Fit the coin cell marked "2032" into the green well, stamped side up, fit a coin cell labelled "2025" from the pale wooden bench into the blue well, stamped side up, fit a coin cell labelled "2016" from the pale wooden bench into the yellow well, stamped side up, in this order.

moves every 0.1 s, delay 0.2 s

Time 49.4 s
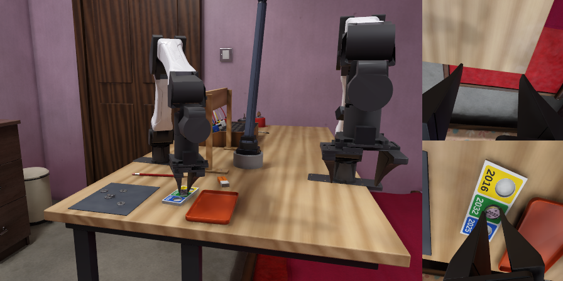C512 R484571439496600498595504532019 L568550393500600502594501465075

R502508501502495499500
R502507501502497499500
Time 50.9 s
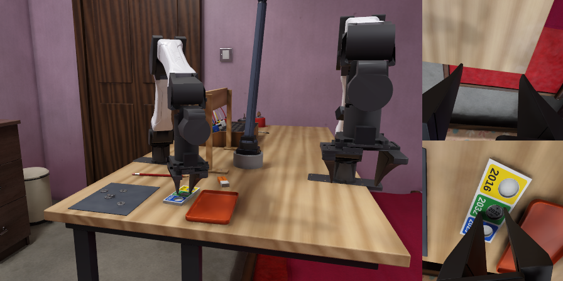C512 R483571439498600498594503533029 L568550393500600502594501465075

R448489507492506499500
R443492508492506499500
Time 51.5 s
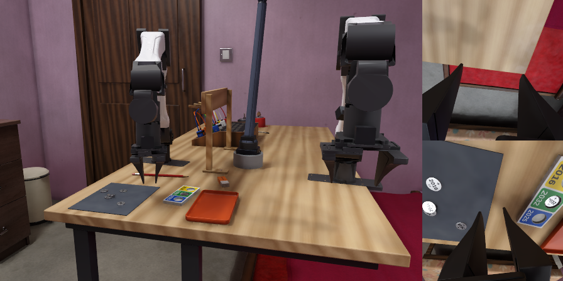C512 R456566442498599485597506522028 L568550393500600502594501465075

R454502510493505499500
R463503508494504499500
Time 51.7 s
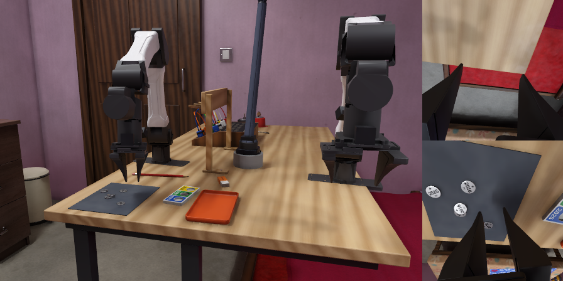C512 R445566444497598480598507517028 L568550393500600502594501465075

R474506506
R484510505499501498500
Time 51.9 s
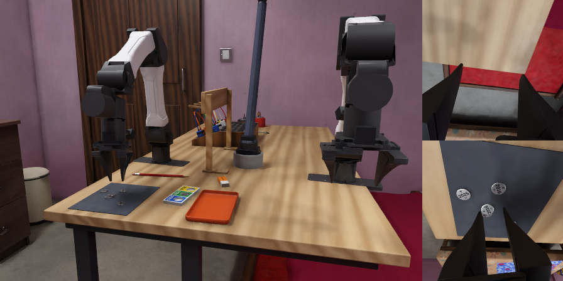C512 R436567446496597476599507514028 L568550393500600502594501465075

R492512505501501498500
R497513503
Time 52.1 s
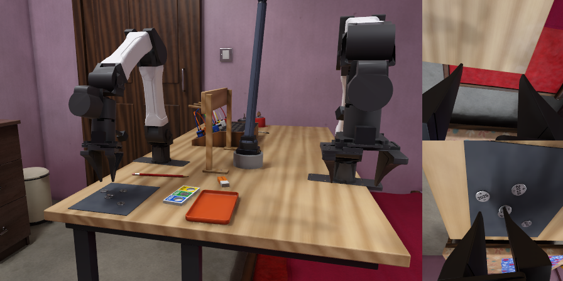C512 R431568447496597475599507512028 L568550393500600502594501465075

R499512503
hold
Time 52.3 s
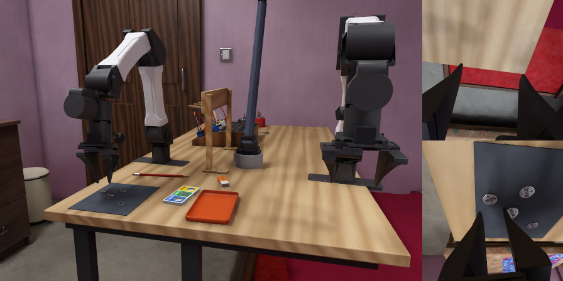C512 R430569447497597475599506512028 L568550393500600502594501465075

hold
hold
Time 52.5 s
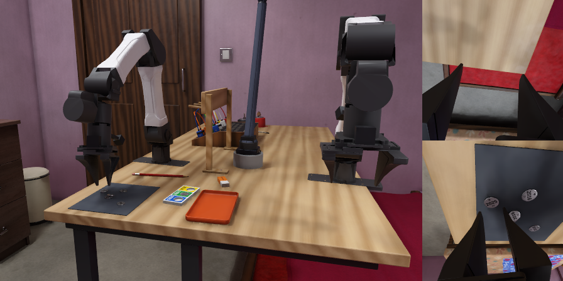C512 R430571448497597475599506512028 L568550393500600502594501465075

R500506501
R500508502501499499500
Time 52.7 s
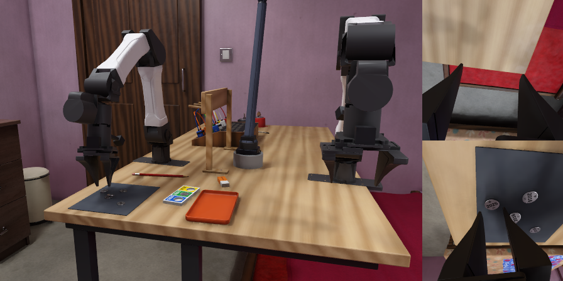C512 R430571448497597475599506512028 L568550393500600502594501465075

R500509502
R500509502
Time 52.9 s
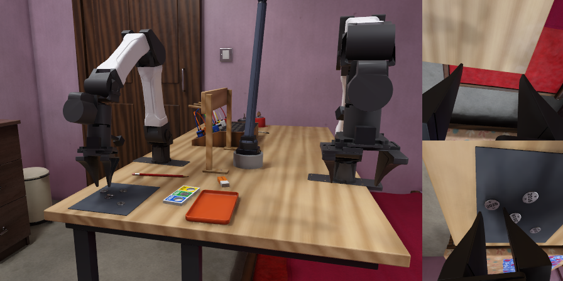C512 R430572448497597475599506512028 L568550393500600502594501465075

R500508501
R501508502
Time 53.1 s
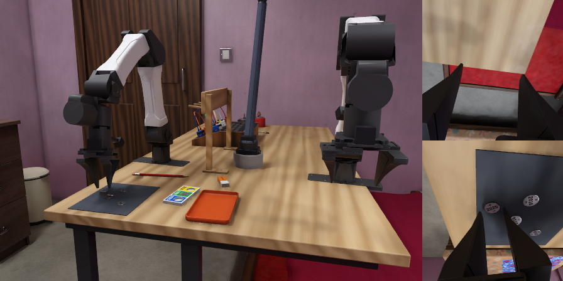C512 R430573448497597475599506512028 L568550393500600502594501465075

R501508502
R500509503
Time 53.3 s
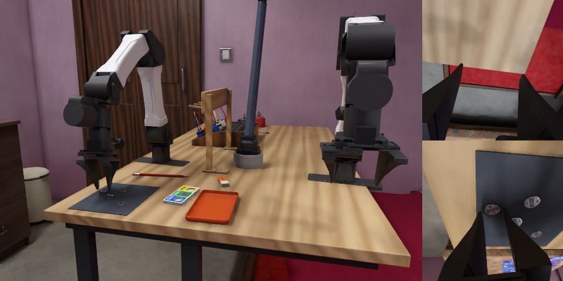C512 R430574448497597475599506512028 L568550393500600502594501465075

hold
hold
